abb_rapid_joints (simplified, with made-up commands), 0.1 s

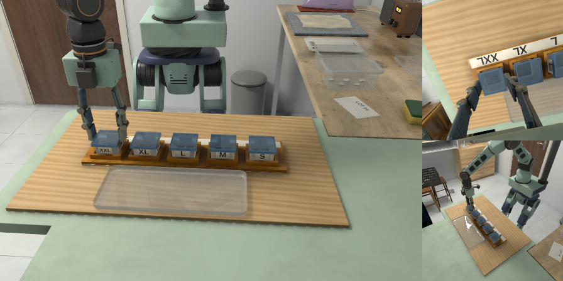R joints -16 47 -41 101 41 47 -41, 521 -117 76, 0 0 -100, 6 100 0, 58. Torso joints 395. Base. Camera 1174 122 492, -83 0 -56, 0 100 0
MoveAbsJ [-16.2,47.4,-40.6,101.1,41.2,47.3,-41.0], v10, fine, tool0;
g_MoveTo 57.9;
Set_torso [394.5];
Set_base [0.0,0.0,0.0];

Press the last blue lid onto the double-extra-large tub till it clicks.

MoveAbsJ [-15.4,48.6,-39.6,100.7,41.9,46.5,-41.5], v50, fine, tool0;
g_MoveTo 47.1;
Set_base [-0.2,-0.2,0.0];
